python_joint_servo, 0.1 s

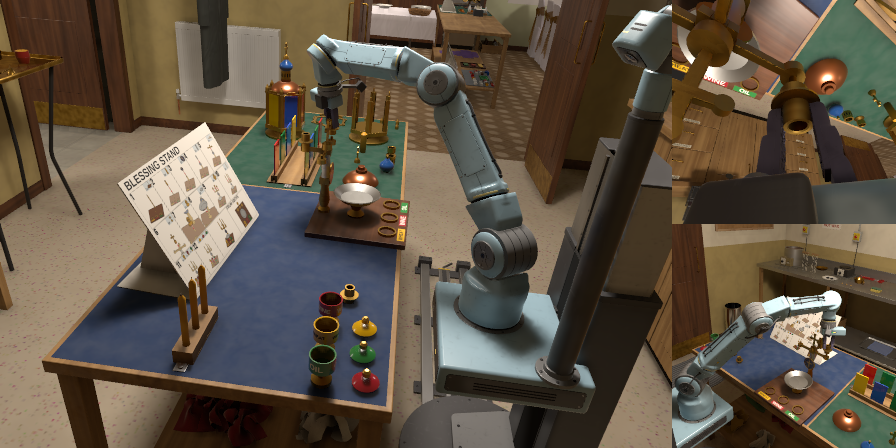R joints 54 38 39 61 -71 115 -102, 506 -366 265, -16 -14 -98, 69 -73 0, 21. Torso joints 415. Base. Camera 331 1065 731, 9 -87 -48, -99 -14 6
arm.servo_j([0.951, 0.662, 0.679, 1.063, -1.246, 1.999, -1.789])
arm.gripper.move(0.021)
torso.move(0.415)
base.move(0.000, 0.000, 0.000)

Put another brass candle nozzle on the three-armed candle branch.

arm.servo_j([0.964, 0.669, 0.712, 1.068, -1.275, 2.006, -1.776])
arm.gripper.move(0.013)
